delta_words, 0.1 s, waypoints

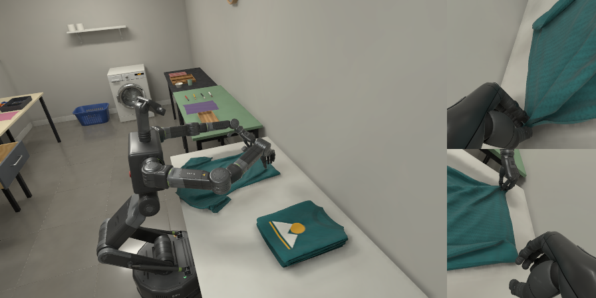R 185 865 1298, 13 99 4, 25 -7 97, 25, tips 15 27 125, 21 67 125, 4 66 125, -13 67 122, -27 69 109. L 134 985 1705, 24 97 10, -78 13 62, 2, tips 15 -33 126, 21 -50 125, 3 -50 127, -13 -47 122, -28 -49 110. Base. Camera 1817, -4 50 87, 100 7 0

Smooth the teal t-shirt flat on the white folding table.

R down 1 tipaway 0 close 1t500500500i500501500m499500500r500500500l500499501 L up 1 near 1 close 2t501487496i499506498m501506497r500499500l500499500 B500500500
